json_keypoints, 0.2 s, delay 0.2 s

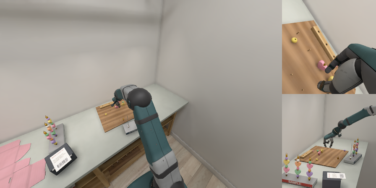R 722 41 111, 5 -19 -98, 95 31 -1, 12, tips 15 27 124, 16 66 126, 7 43 72. Base. Camera 20 135 717, 74 -35 -57, -43 -90 0
{"arm": {"points": [715.8, 63.8, 229.0, 706.1, 36.5, 111.5, 736.9, 46.3, 111.1], "thumb": [15.4, 27.5, 124.4], "index": [15.6, 66.4, 125.8], "middle": [6.5, 43.1, 72.4]}, "base": [0.0, 0.0, 0.000]}

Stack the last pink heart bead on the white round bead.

{"arm": {"points": [785.9, 52.7, 191.2, 770.1, 41.6, 71.6, 802.7, 46.2, 71.5], "thumb": [15.5, 27.0, 124.5], "index": [15.5, 66.7, 125.9], "middle": [6.5, 43.1, 74.3]}, "base": [0.1, 0.0, 0.000]}
